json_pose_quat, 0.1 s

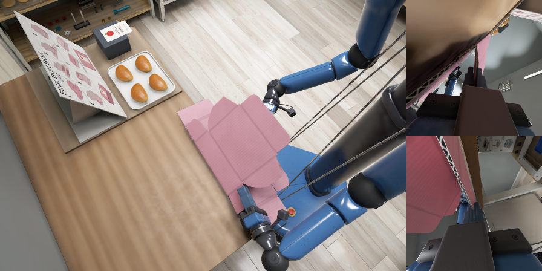R 352 -43 913, 53 84 -9, -11 -4 -99, 3. L 465 163 956, 15 -97 -19, 57 -7 82, 6. Base. Camera 657 392 1866, -9 -44 -89, -99 17 2
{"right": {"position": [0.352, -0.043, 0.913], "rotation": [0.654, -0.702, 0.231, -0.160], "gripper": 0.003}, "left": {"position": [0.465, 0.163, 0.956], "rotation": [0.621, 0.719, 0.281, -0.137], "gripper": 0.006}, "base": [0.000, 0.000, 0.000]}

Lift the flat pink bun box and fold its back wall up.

{"right": {"position": [0.351, -0.043, 0.914], "rotation": [0.652, -0.704, 0.232, -0.160], "gripper": 0.000}, "left": {"position": [0.463, 0.161, 0.948], "rotation": [0.558, 0.786, 0.238, -0.119], "gripper": 0.000}}
